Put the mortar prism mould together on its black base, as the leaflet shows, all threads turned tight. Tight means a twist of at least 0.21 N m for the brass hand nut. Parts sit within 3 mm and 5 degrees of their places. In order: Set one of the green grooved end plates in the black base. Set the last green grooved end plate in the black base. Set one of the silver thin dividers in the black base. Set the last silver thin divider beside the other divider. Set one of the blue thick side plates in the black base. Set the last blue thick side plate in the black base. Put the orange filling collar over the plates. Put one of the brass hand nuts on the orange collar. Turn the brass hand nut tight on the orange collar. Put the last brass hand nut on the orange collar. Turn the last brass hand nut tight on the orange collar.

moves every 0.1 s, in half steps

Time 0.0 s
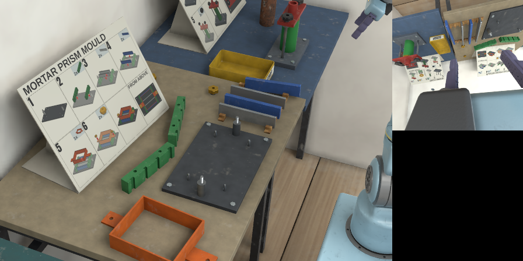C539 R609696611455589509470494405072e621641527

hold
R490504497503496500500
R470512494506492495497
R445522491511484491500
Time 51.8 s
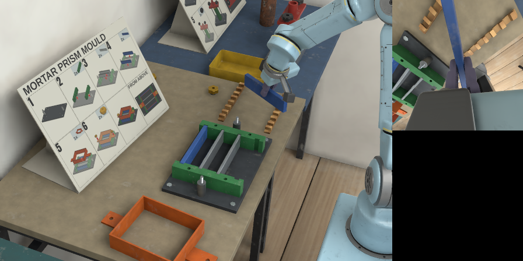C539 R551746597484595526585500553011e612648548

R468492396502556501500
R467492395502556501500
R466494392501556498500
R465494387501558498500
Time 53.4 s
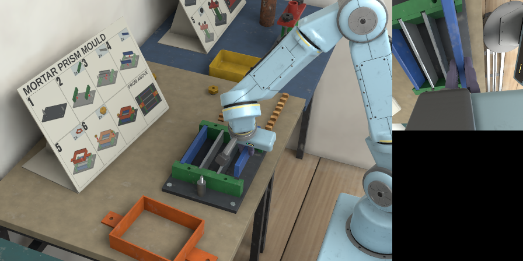C539 R536752545513594532592500462011e587647532

R502506501
R500508500
R501508498
R501506498
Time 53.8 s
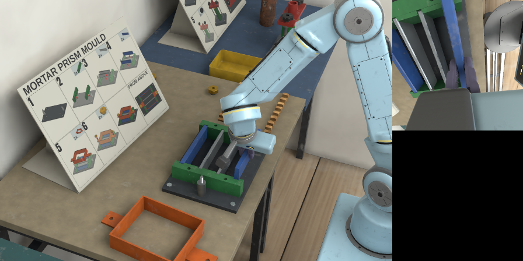C539 R536754545513594532592500462011e585648533

R500508500
R500508500
R500508500
R501508498
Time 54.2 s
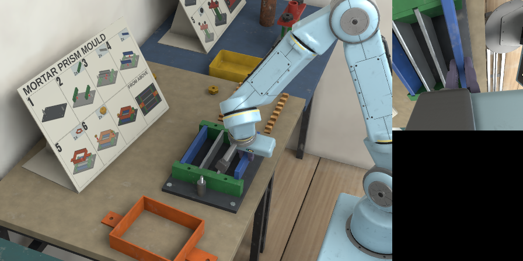C539 R536757545513594532592500462011e584649534

R501508498
R501506498
R500506500
R500508500
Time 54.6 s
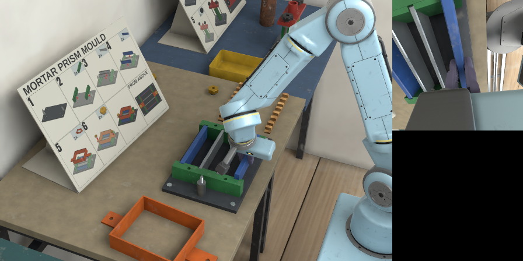C539 R536759545513594532592500462011e582650535

R501508498
R501508498
R500508500
R500508500
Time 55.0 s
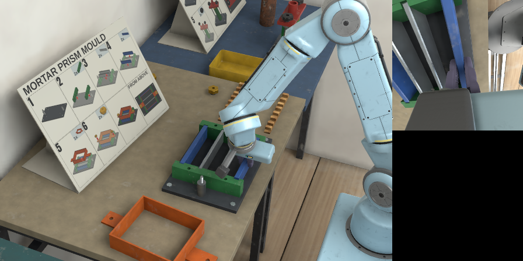C539 R536762545513594532592500462011e580651536

R501508498
R501508498
R501506498
hold
hold
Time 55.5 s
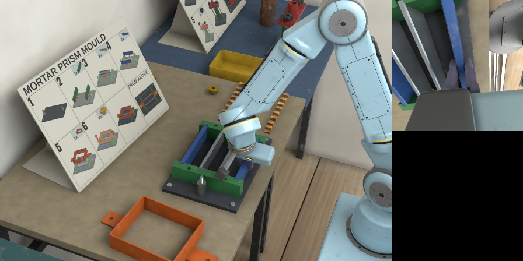C539 R536763545513594532592500462011e579652536

R500496500
hold
hold
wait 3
R500500500500500500512
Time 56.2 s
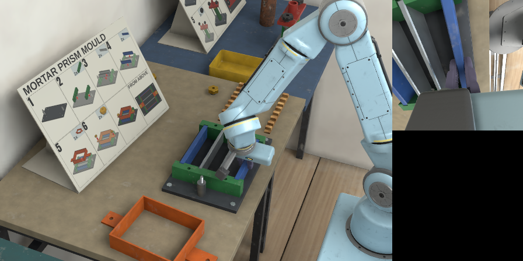C539 R536763545513594532592500462011e579652536

hold
R499500502
hold
hold
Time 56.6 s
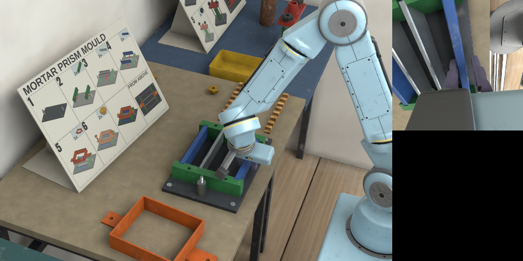C539 R536763546513594532592500462023e579652536

hold
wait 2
R493484495
R485464490
R482448480500496500500
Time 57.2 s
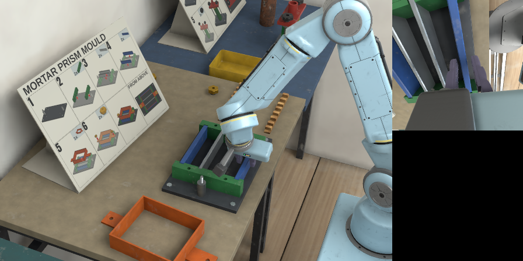C539 R534760544513594532592500462023e580650535

R478440469500488500500
R459450447498462499500
R439468427498438499500
R426484418500422500500e475506490
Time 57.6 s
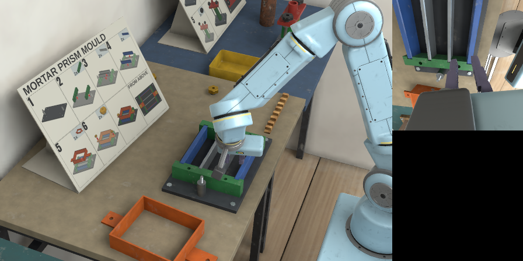C539 R523749531502594534600500496023e583648528

R423496416500416500500e467514498
R420506416500414500500e458520500
R421510414499414502500e454522502
R424512417499416502500e451526507
